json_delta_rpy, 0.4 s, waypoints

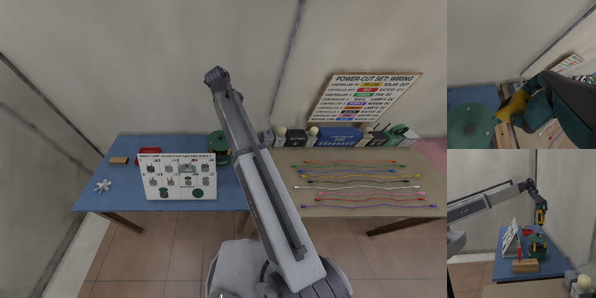R 686 332 425, 0 -1 -100, 85 -53 1, 36, tips 15 20 122, 24 71 123, 5 71 123, -8 28 65, -17 31 57. Base. Camera 29 192 893, 62 17 -77, 27 -96 0

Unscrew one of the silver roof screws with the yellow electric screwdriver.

{"arm": {"position": {"x": 33.4, "y": 62.4, "z": -4.5}, "rotation": {"roll": 0.5, "pitch": 0.0, "yaw": 14.2}, "grip": 0.23, "thumb": {"thumb_x": 4.1, "thumb_y": 40.8, "thumb_z": -18.2}, "index": {"index_x": -3.1, "index_y": -22.9, "index_z": -7.0}, "middle": {"middle_x": -0.2, "middle_y": -22.7, "middle_z": -9.8}, "ring": {"ring_x": -0.2, "ring_y": 0.1, "ring_z": -1.7}, "little": {"little_x": 0.0, "little_y": -0.3, "little_z": 1.7}}, "base": {"forward": -0.7, "left": 0.5, "turn_left": 0.0}}
